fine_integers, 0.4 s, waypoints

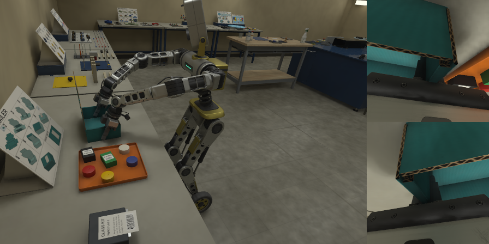R 664 -58 29, 48 1 -88, -5 100 -1, 9. L 647 187 21, 44 2 -90, -5 100 0, 9. Base. Camera 705 1223 708, -38 -78 -50, -92 39 9
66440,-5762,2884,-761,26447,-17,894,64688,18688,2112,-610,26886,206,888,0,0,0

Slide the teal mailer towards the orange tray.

66331,-5542,1987,-749,26508,-409,2994,65053,18712,1992,-743,26531,161,2988,3,3,1
